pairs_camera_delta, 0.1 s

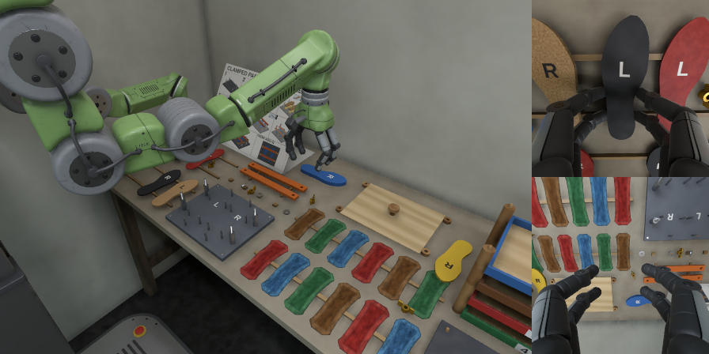R 109 -48 860, 1 81 59, -74 -38 55, 58, tips 18 -37 147, 18 37 147, -18 37 147, -18 -37 147. L -297 -100 1315, 1 81 58, 72 40 -57, 39, tips 18 28 146, 18 -27 146, -18 -25 145, -18 27 145. Base. Camera 709, -1 -81 -59

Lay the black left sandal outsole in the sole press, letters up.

R: position x=+0 y=+0 z=+1 grip=+1 thumb thumb_x=+0 thumb_y=+0 thumb_z=+0 index index_x=+0 index_y=+0 index_z=+0 middle middle_x=+0 middle_y=+0 middle_z=+0 ring ring_x=+0 ring_y=+0 ring_z=+0 | L: position x=-1 y=+3 z=+2 rotation rx=+0.1 ry=+0.0 rz=+0.1 grip=-15 thumb thumb_x=+0 thumb_y=-4 thumb_z=-1 index index_x=+0 index_y=+6 index_z=-2 middle middle_x=+0 middle_y=+5 middle_z=-1 ring ring_x=+0 ring_y=-6 ring_z=-1 | base forward=+0 left=+0 turn_left=+0.0
